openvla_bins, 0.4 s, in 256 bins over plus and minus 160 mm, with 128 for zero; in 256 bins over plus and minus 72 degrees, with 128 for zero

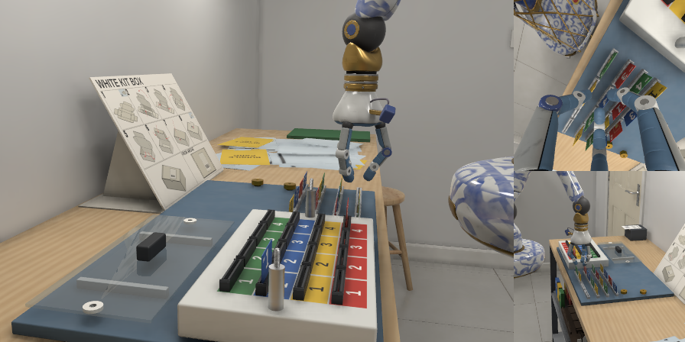R 181 3 913, -2 98 20, -98 -5 18, 27, tips 0 -22 147, 19 11 147, -18 11 147. Base. Camera 298, 2 -98 -21

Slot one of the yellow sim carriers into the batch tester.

134 144 147 128 131 129 49 128 128 128 128 128 128 128 128 128 128 128 128
